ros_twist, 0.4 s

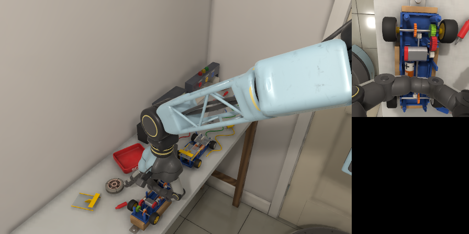R 547 470 50, 5 1 -100, 99 13 5, 0, tips 0 -9 156, 30 105 172, 0 7 158, -30 95 176. Camera 140 865 730, 54 -61 -58, -74 -67 1

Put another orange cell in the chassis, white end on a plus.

twist: {linear: {x: 0.007, y: -0.020, z: 0.083}, angular: {x: 0.03, y: -0.03, z: 0.00}}
gripper: {position: 0.123}
thumb: {thumb_x: 0.000, thumb_y: -0.195, thumb_z: 0.075}
index: {index_x: 0.000, index_y: 0.038, index_z: -0.029}
middle: {middle_x: 0.000, middle_y: 0.242, middle_z: 0.095}
ring: {ring_x: 0.000, ring_y: 0.057, ring_z: -0.033}
